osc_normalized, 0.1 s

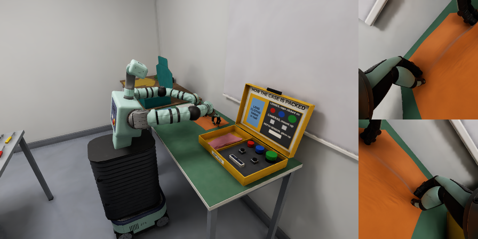R 716 -93 812, 0 0 -100, 100 3 0, 9, tips 13 33 103, 18 53 104, 3 55 104. L 712 80 813, -1 1 -100, -100 -2 1, 13, tips 13 -35 104, 18 -59 106, 3 -62 106. Base. Camera -78 -1195 1556, 35 82 -46, 91 -42 -4

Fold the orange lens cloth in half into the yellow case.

[0.000, 0.000, 0.000, 0.000, 0.000, 0.000, 1.00, 0.000, 0.000, 0.000, 0.000, 0.000, 0.000, 0.000, 0.000, 0.000, 0.000, 0.000, 0.000, 0.000, 0.000, 0.000, 0.78, 0.000, -0.009, 0.000, 0.000, 0.000, 0.000, 0.000, 0.000, 0.000, 0.000, 0.000, 0.000]
